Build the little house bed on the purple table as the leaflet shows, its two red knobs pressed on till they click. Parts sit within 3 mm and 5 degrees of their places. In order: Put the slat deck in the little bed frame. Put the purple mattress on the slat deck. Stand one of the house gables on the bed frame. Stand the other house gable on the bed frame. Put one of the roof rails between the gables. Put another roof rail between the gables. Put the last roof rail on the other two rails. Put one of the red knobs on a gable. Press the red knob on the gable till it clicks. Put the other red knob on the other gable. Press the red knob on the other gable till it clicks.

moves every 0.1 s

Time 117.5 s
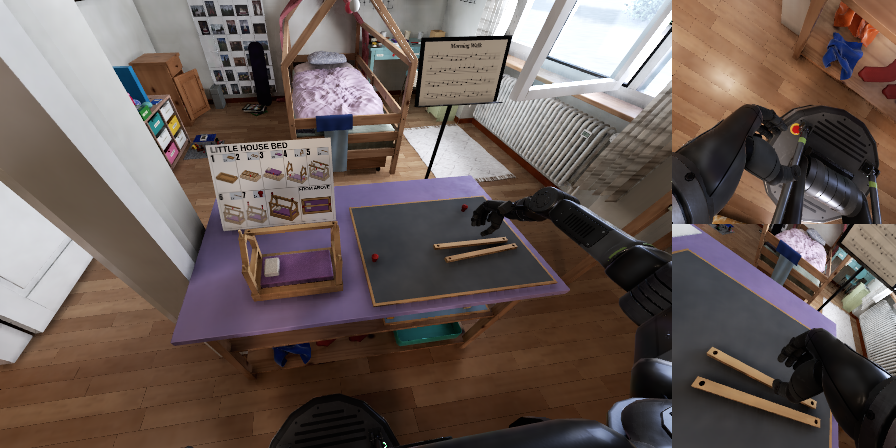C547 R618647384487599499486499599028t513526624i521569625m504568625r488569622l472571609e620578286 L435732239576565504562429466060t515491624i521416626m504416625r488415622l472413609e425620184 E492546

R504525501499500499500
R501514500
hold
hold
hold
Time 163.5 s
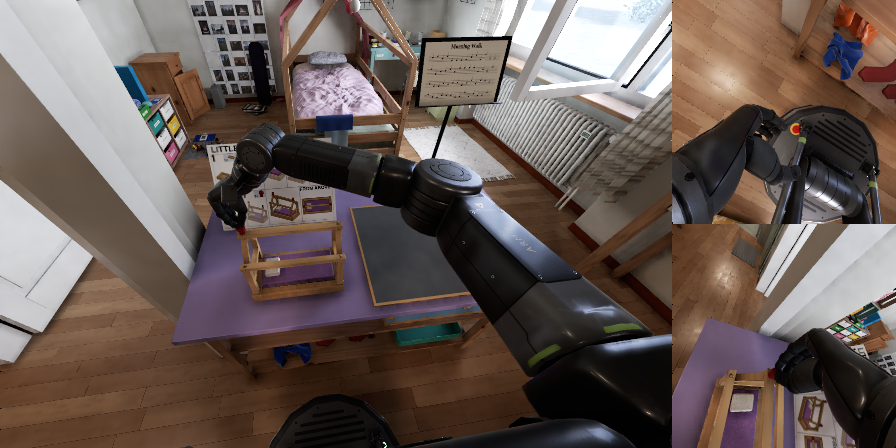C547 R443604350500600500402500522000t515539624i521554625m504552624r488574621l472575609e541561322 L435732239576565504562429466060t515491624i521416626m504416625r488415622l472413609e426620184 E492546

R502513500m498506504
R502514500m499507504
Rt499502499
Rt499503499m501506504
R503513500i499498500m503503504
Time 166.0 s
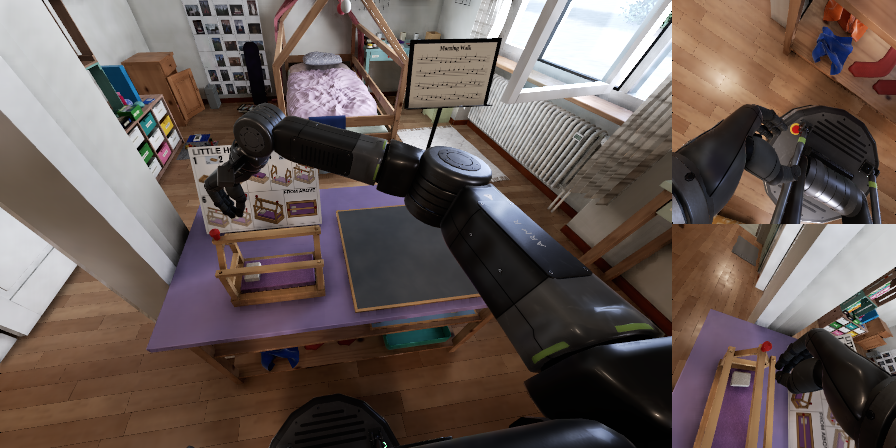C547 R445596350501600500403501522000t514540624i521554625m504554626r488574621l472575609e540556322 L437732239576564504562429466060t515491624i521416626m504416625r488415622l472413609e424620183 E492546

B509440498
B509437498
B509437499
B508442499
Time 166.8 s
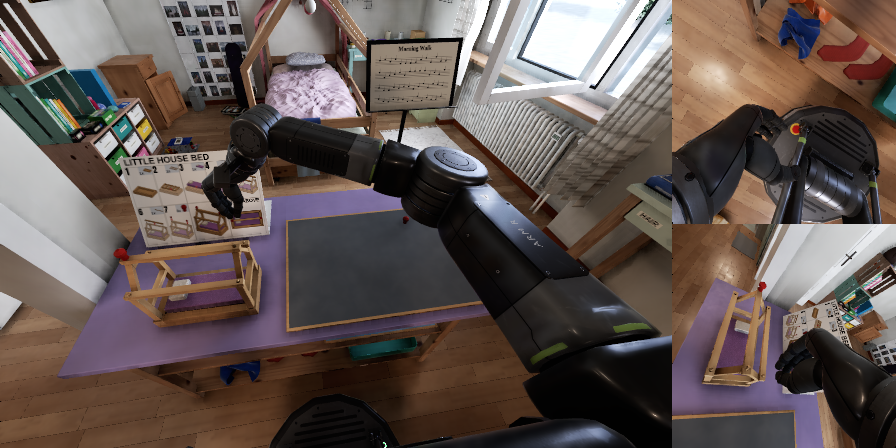C547 R443596349500600499402500522000t514540624i521554625m504554626r488574621l472575609e538556321 L435732238576565504562429466060t515491624i521416626m504416625r488415622l472413609e423620183 E492546

hold
hold
hold
hold
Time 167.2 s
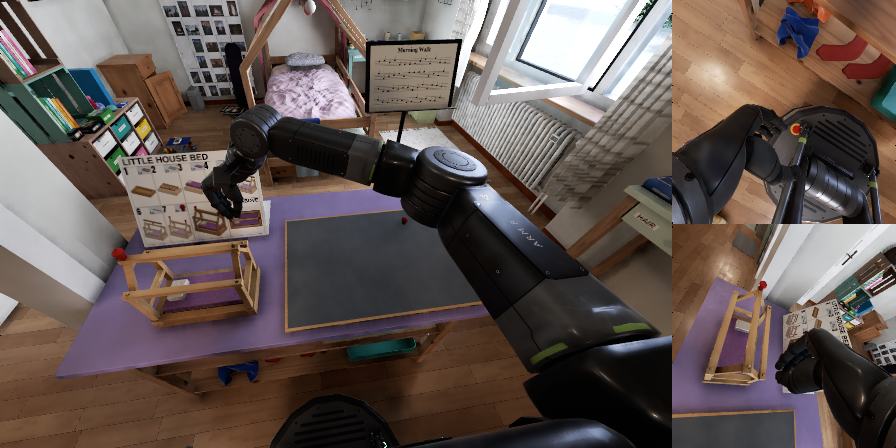C547 R444596349501600500402501522000t514540624i521554625m504554626r488574621l472575609e542556323 L436732239576564504562429466060t515491624i521416626m504416625r488415622l472413609e426620184 E492546

hold
hold
hold
hold
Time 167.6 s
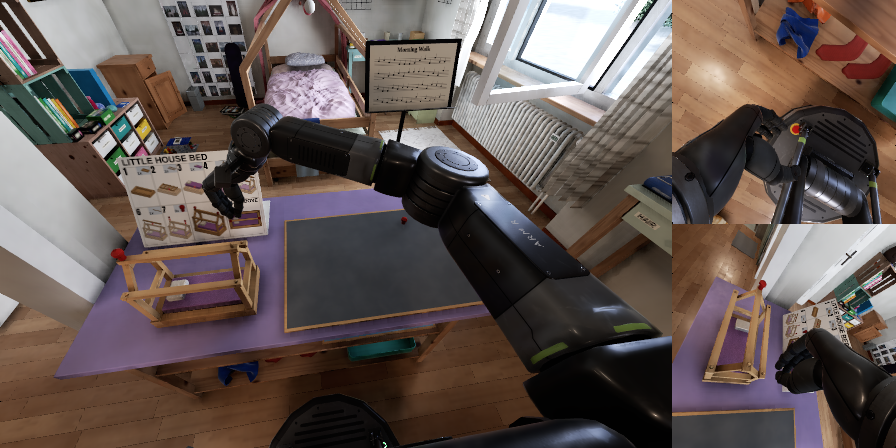C547 R444596349501600499402501522000t514540624i521554625m504554626r488574621l472575609e541556322 L435732239576565504562429466060t515491624i521416626m504416625r488415622l472413609e425620184 E492546

hold
hold
hold
R509500504501501500500
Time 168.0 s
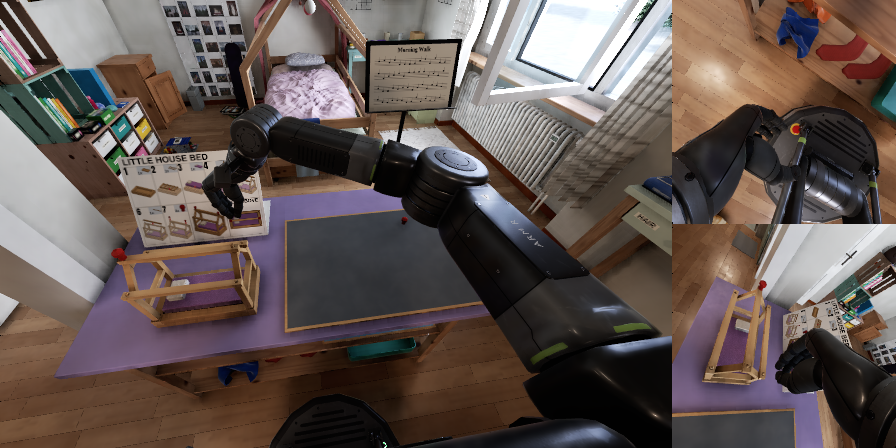C547 R444596349501600500402501522000t514540624i521554625m504554626r488574621l472575609e541556322 L436732239576564504562429466060t515491624i521416626m504416625r488415622l472413609e426620184 E492546

R518502509502503499500
R531504515504505498500
R540506519505507498500
R547508522505508498500
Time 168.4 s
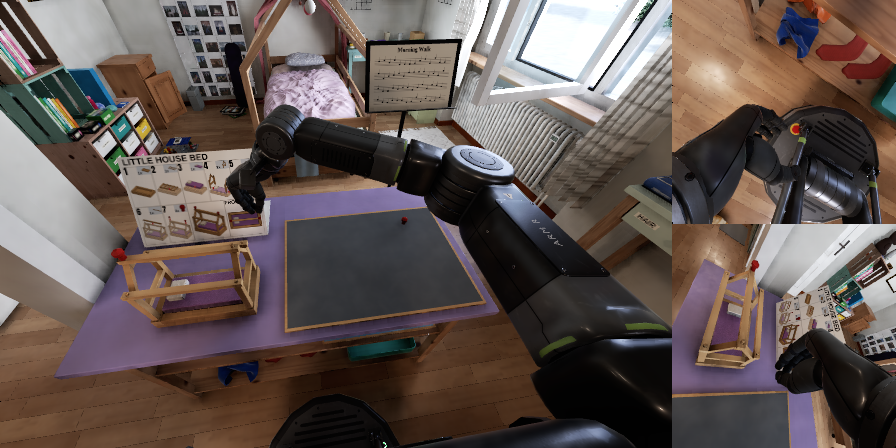C547 R457598356503600506405501530000t514540624i521554625m504554626r488574621l472575609e551556324 L436732239576564504562429466060t515491624i521416626m504416625r488415622l472413609e426620184 E492546

R549511524505508497500e540500500
R549513524506508497500e537500499
R549514524506508497500e537501497
R549516523506508497500
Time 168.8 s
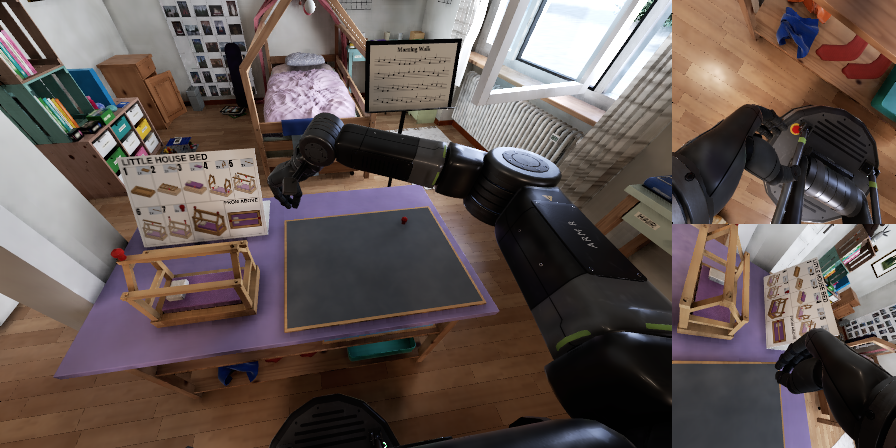C547 R477603365508599513409502541000t514540624i521554625m504554626r488574621l472575609e566557323 L435732239576564504562429466060t515491624i521416626m504416625r488415622l472413609e425620184 E492546

R548517523506508497500
R548517523506508497500
R549517524506509497500
R548517524506509497500
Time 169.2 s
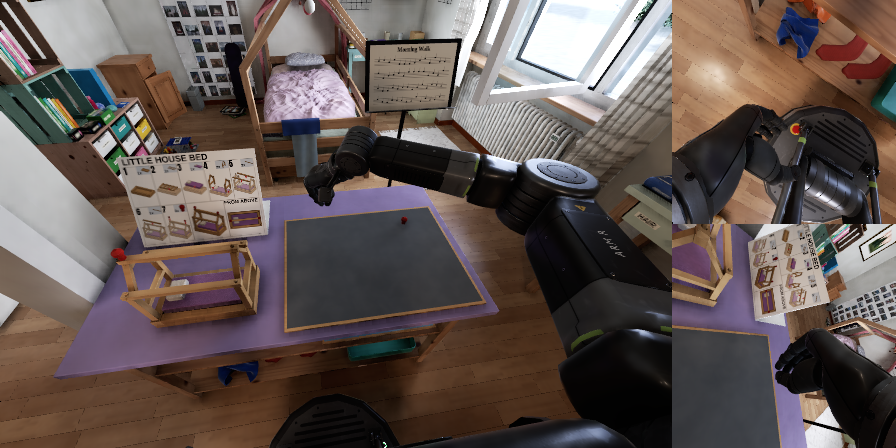C547 R496610375514597520414502552000t514540624i521554625m504554626r488574621l472575609e579560320 L435732239576565504562429466060t515491624i521416626m504416625r488415622l472413609e425620184 E492546

R547518523506508497500e525504491
R548518524506508497500
R547517524506508497500
R548518524506508497500
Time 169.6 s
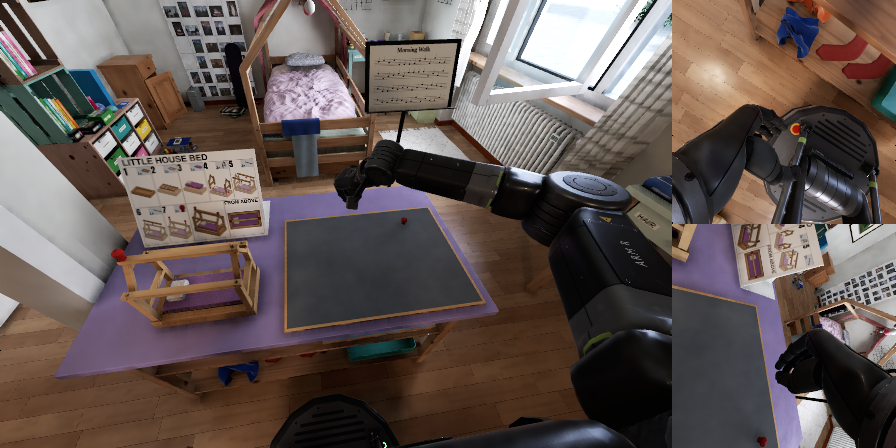C547 R515618385520594526421500561000t514540624i521554625m504554626r488574621l472575609e589563316 L435732239576565504562429466060t515491624i521416626m504416625r488415622l472413609e425620184 E492546

R547517523506508497500
R548517524506508497500
R547517524506508497500e515504491
R548518524507509497500
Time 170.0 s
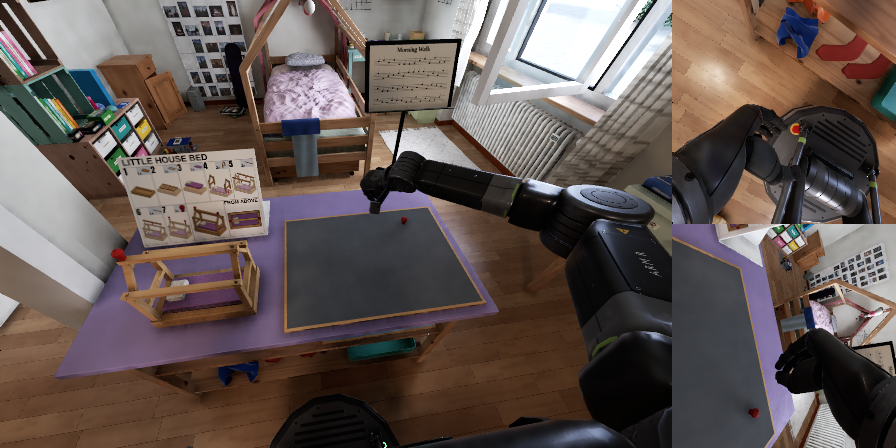C547 R535624394527591531428498569000t514540624i521554625m504554626r488574621l472575609e596566312 L435732239576565504562429466060t515491624i521416626m504416625r488415622l472413609e425620184 E492546

R546517523507508497500
R547518523506508497500
R546517524506508497500
R545522523506508497500
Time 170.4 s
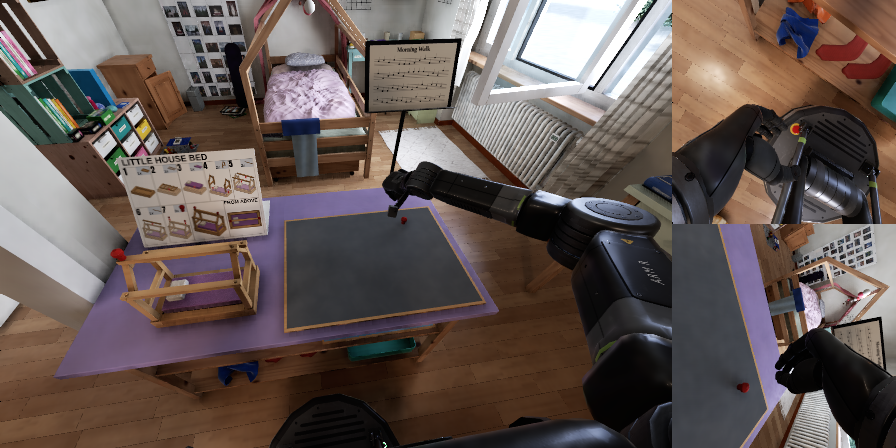C547 R554631404535587535437494577000t514540624i521554625m504554626r488574621l472575609e599569310 L435732239576565504562429466060t515491624i521416626m504416625r488415622l472413609e425620184 E492546

R541527521506507497500
R530533515504505498500
R519536510503504499500e489517501
R508532505
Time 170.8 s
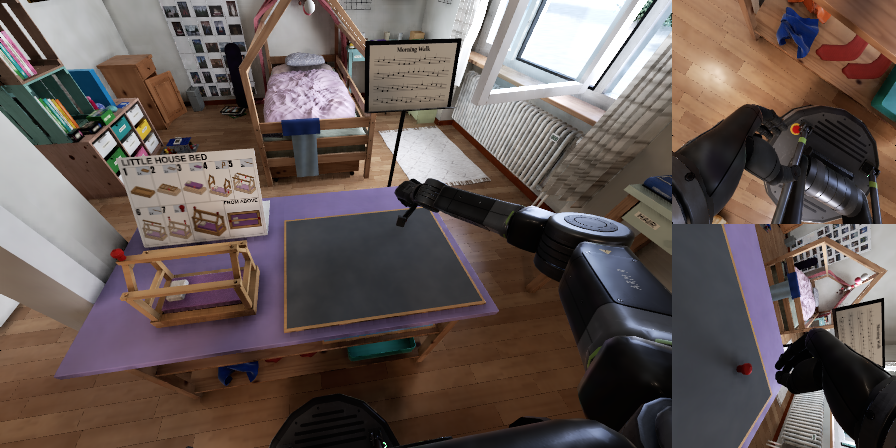C547 R566645410539584537442492581000t514540624i521554625m504554626r488574621l472575609e597576309 L435732239576565504562429466060t515491624i521416626m504416625r488415622l472413609e425620184 E492546

R502523502
R500512501
hold
R500500500
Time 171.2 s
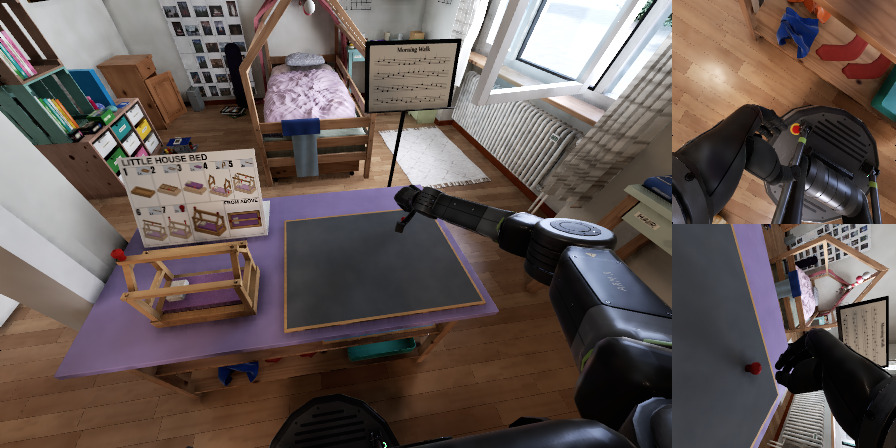C547 R566649410539584537442491581000t514540624i521554625m504554626r488574621l472575609e594579309 L435732239576565504562429466060t515491624i521416626m504416625r488415622l472413609e425620184 E492546

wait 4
R499500500
hold
hold
Rt498483500i500507500m500508499
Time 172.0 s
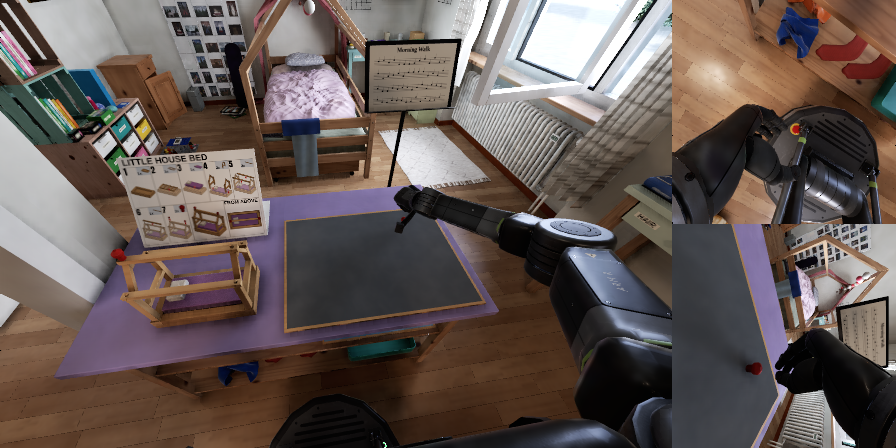C547 R566650410539584537442491581000t514539624i521554625m504554626r488574621l472575609e594579309 L435732239576565504562429466060t515491624i521416626m504416625r488415622l472413609e425620184 E492546

hold
Rt499485500i500507500m500508499
Ri500507500m500510500
Rt500497500i500508500m500510501
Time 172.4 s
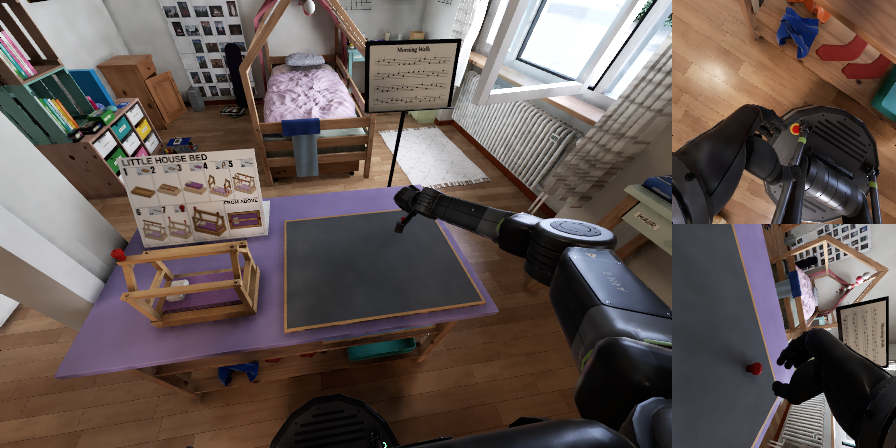C547 R566650410539584537442491581027t512523624i521563625m504566625r488574621l472575609e594579309 L435732239576565504562429466060t515491624i521416626m504416625r488415622l472413609e425620184 E492546

Ri500509500m500508501
Ri500508500
Rm500502500
Ri500502500
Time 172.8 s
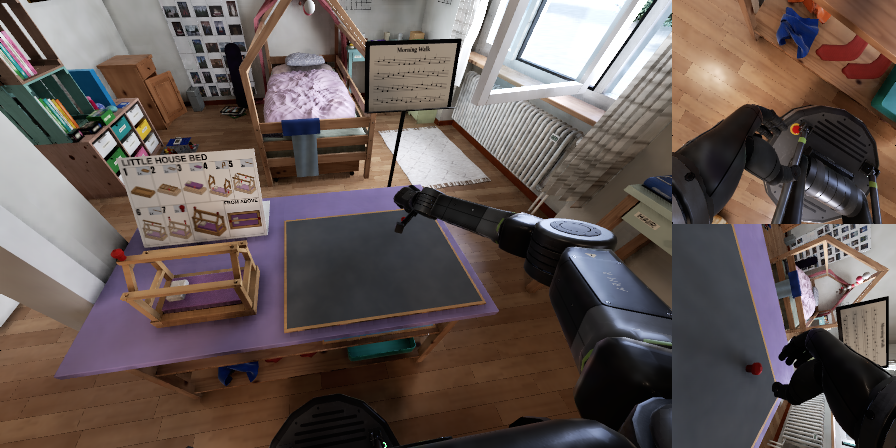C547 R566650410539584537442491581036t512521624i521573625m504573625r488574621l472575609e594579309 L435732239576565504562429466060t515491624i521416626m504416625r488415622l472413609e425620184 E492546

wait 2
R499507500
R498515500500500499500
R498522500
R499522501
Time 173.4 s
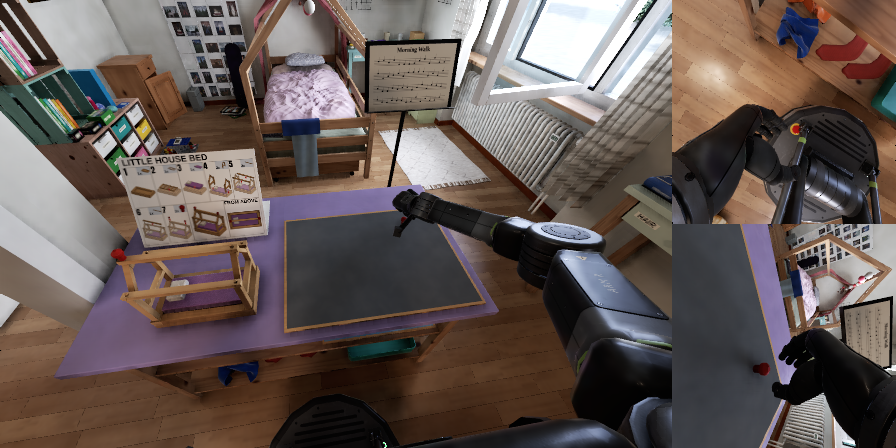C547 R565655410540584537442492581036t512521624i521572625m504573625r488574621l472575609e592582309 L435732239576565504562429466060t515491624i521416626m504416625r488415622l472413609e425620184 E492546

R500520500
R499514500
R500507500
hold
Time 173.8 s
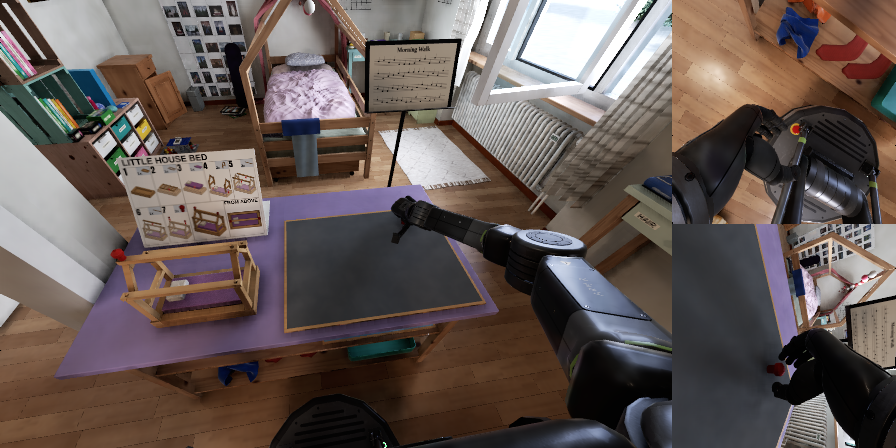C547 R565661409540584537442492581036t512521624i521572625m504573625r488574621l472575609e589586309 L435732239576565504562429466060t515491624i521416626m504416625r488415622l472413609e425620184 E492546

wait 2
Rt501512500i501493501
hold
Ri500493501
Ri499492500
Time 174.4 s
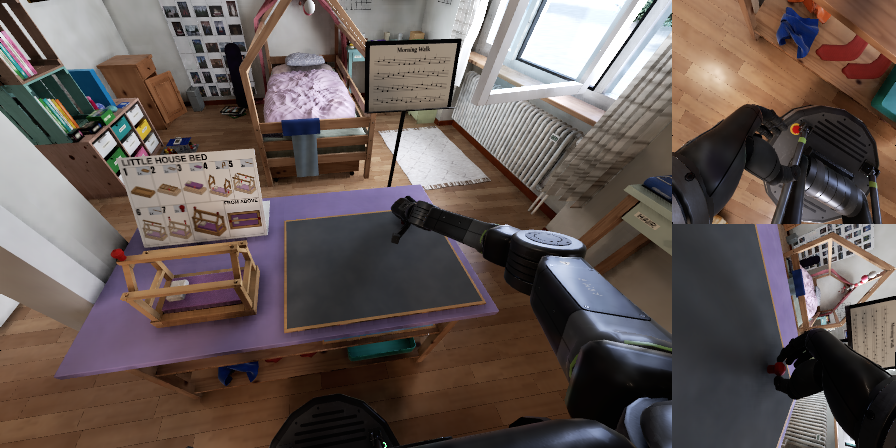C547 R565661410540584537442492581022t513532624i522566626m504573625r488574621l472575609e589586309 L435732239576565504562429466060t515491624i521416626m504416625r488415622l472413609e425620184 E492546

Ri499491499
Rt501501500i500490499
Rt502503499i500489498
Rt503506499i500487497
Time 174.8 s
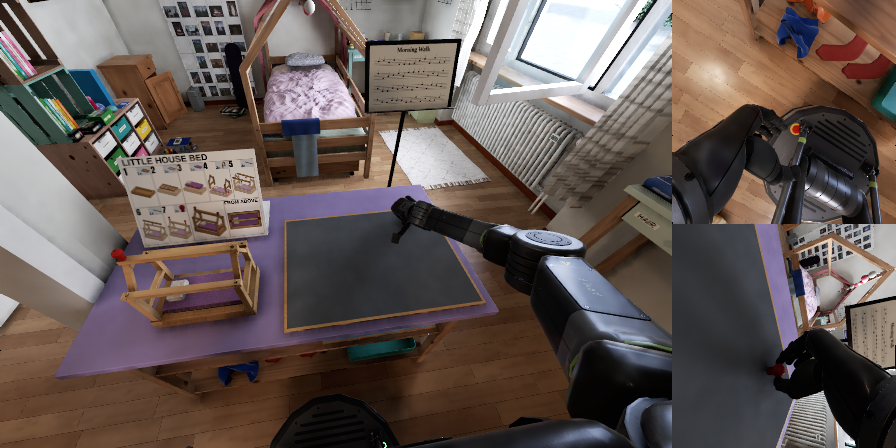C547 R565661410540584537442492581022t513530625i522561627m504573625r488574621l472575609e589586309 L435732239576565504562429466060t515491624i521416626m504416625r488415622l472413609e425620184 E492546

R500501500t503509497i499486495
Rt504513496
Rt505515496
hold
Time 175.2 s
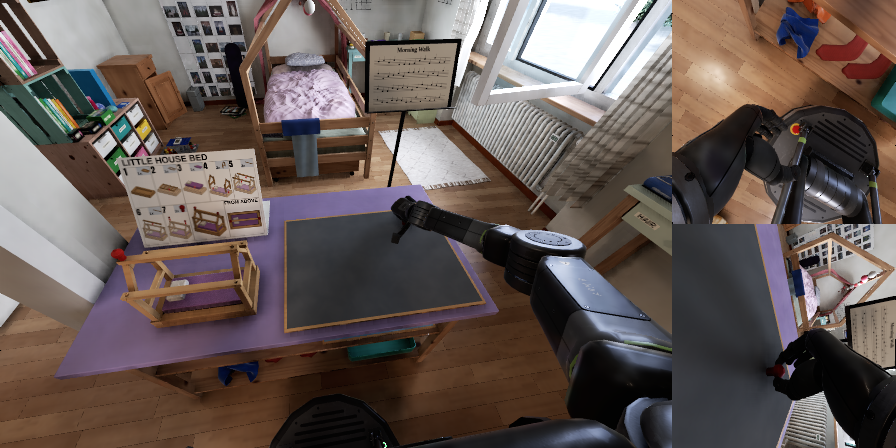C547 R566661410540584537442492581021t513529624i522559626m504573625r488574621l472575609e589586309 L435732239576565504562429466060t515491624i521416626m504416625r488415622l472413609e425620184 E492546

hold
R500491500
R498481500
R491467497500498500500
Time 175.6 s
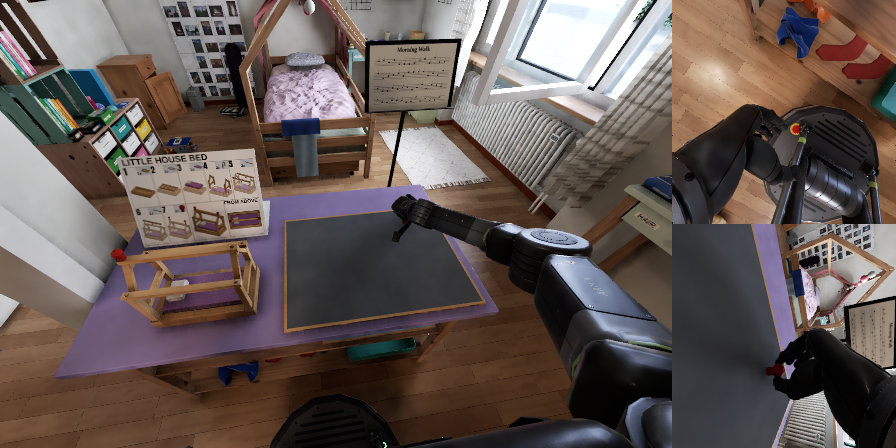C547 R565658409540584537442492581021t514530624i522560627m504573625r488574621l472575609e591584309 L435732239576565504562429466060t515491624i521416626m504416625r488415622l472413609e425620184 E492546

R482462490500496500500
R469463483500494500500e518481498
R460470477500493500500e512485499
R454474474499492500500
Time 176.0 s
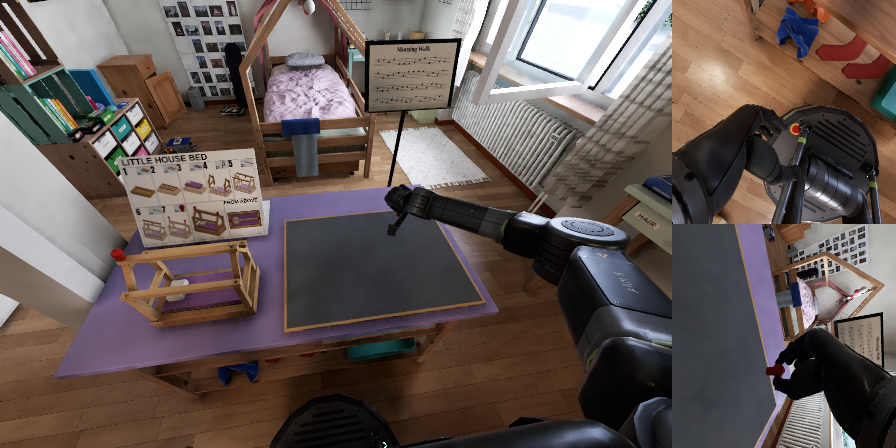C547 R554644403537583540436492576021t514530624i522560627m504573625r488574621l472575609e597577308 L435732239576565504562429466060t515491624i521416626m504416625r488415622l472413609e425620184 E492546

R454475474499491500500
R454476474499491500500
R455476475500491500500
R454475475500491501500
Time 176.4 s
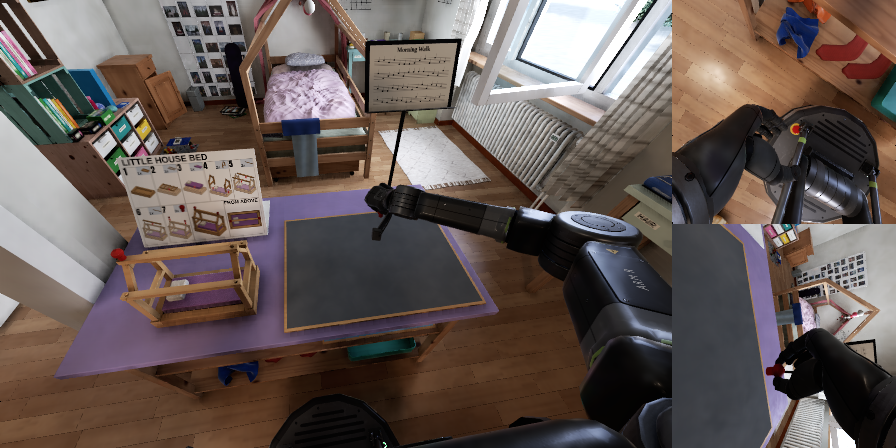C547 R536634393532584545427492568021t514530624i522560627m504573625r488574621l472575609e598575309 L435732239576565504562429466060t515491624i521416626m504416625r488415622l472413609e425620184 E492546

R455476475500492500500e492491508
R455476474499492500500
R455476474499491500500
R454475475499491500500
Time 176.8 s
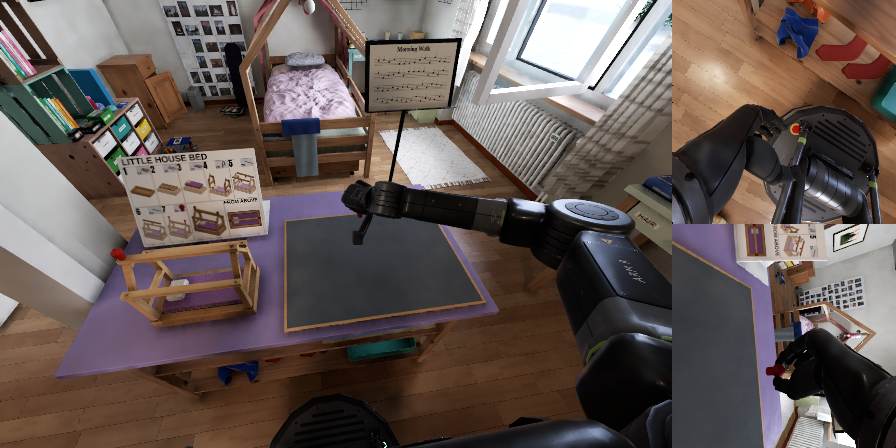C547 R517624382526584548419492559021t514530624i522560627m504573625r488574621l472575609e594571312 L435732239576565504562429466060t515491624i521416626m504416625r488415622l472413609e425620184 E492546

R455476475500491500500
R454475474500491500500e479490512
R455476474500491500500e477489512
R455476475500491500500e475489512
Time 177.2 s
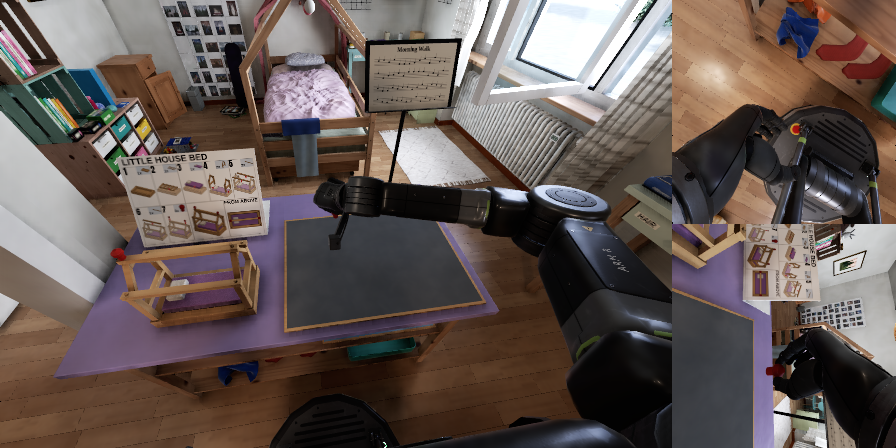C547 R499614372520584551413492548021t514530624i522560627m504573625r488574621l472575609e586568317 L435732239576565504562429466060t515491624i521416626m504416625r488415622l472413609e425620184 E492546

R455476475499491500500e473490511
R456475475499492500500e470488511
R455475474499492500500
R456476475500491501500
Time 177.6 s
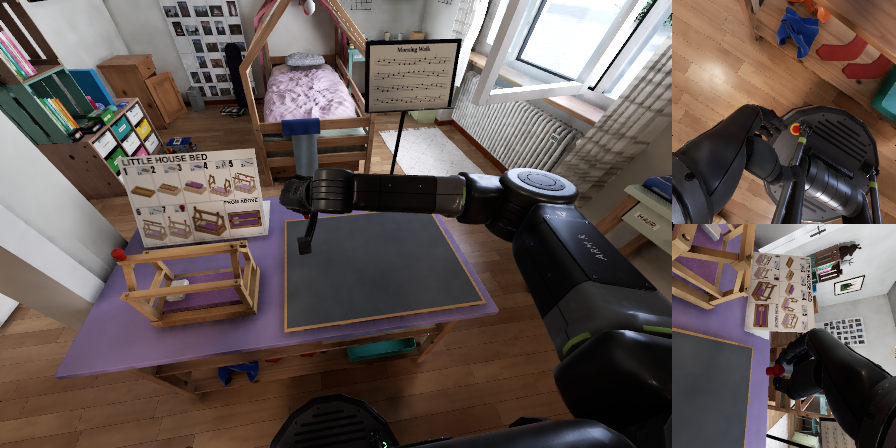C547 R480604361514584552408492538021t514530624i522560627m504573625r488574621l472575609e574564321 L435732239576565504562429466060t515491624i521416626m504416625r488415622l472413609e425620184 E492546

R456476475500491501500
R456478475500491500500
R455481475500491500500e461487504
R452485473500491500500e460489502
